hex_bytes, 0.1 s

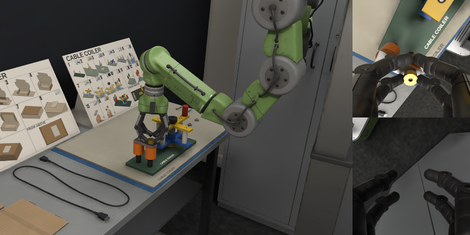R 553 576 1801, -1 100 -1, -29 0 96, 36, tips 18 -26 147, 18 26 147, -18 26 147, -18 -26 147. L -38 614 1208, 0 100 0, 100 0 -3, 0, tips 18 9 143, 18 -5 141, -18 -17 146, -18 15 145. Base. Camera 737, 3 41 91, 100 -7 0

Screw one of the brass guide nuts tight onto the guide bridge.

800800800800800800B6F8008008008008008008008008008008008008068147FF7FF8008E8FFF800800800800800800800800800800800800800800800
